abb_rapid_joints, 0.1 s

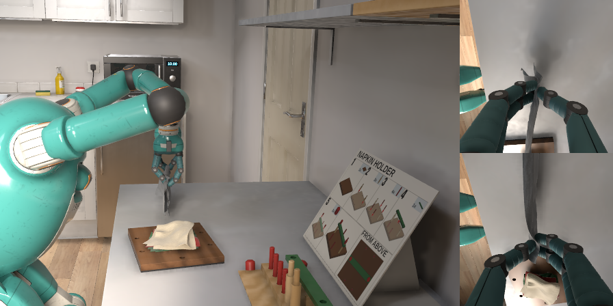R joints 135 50 -86 113 108 -81 93, 413 -18 125, 0 0 -100, 100 -4 0, 0, tips 0 -9 145, 12 5 146, -12 4 146. L joints 135 77 -93 124 -71 81 71, 424 173 125, 0 1 -100, 100 -3 0, 0, tips 0 8 145, 12 -6 146, -12 -10 146. Torso joints 358. Base. Camera 305 -1546 559, 19 96 -22, 98 -18 3
T_ROB_R: MoveAbsJ [134.6,49.6,-85.7,112.9,108.1,-81.3,92.7], vmax, fine, tool0;
T_ROB_R: g_MoveTo 0.0;
T_ROB_R: Set_thumb [0.0,-8.9,144.9];
T_ROB_R: Set_index [11.5,5.3,146.5];
T_ROB_R: Set_middle [-11.5,4.1,145.9];
T_ROB_L: MoveAbsJ [135.5,76.7,-93.5,123.6,-71.4,80.7,70.5], vmax, fine, tool0;
T_ROB_L: g_MoveTo 0.0;
T_ROB_L: Set_thumb [0.0,8.3,145.0];
T_ROB_L: Set_index [11.5,-5.6,145.9];
T_ROB_L: Set_middle [-11.5,-9.6,146.1];
Set_torso [357.7];
Set_base [0.0,0.0,0.0];

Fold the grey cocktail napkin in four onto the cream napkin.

T_ROB_R: MoveAbsJ [134.1,49.6,-85.6,112.3,108.3,-81.3,91.9], vmax, fine, tool0;
T_ROB_R: Set_thumb [0.0,5.5,137.5];
T_ROB_R: Set_index [11.5,-6.4,141.0];
T_ROB_R: Set_middle [-11.5,-6.4,140.7];
T_ROB_L: MoveAbsJ [135.1,76.4,-93.6,122.7,-71.1,80.9,69.9], vmax, fine, tool0;
T_ROB_L: Set_thumb [0.0,-6.0,137.8];
T_ROB_L: Set_index [11.5,4.5,141.5];
T_ROB_L: Set_middle [-11.5,1.2,141.8];
Set_base [0.0,0.2,0.0];
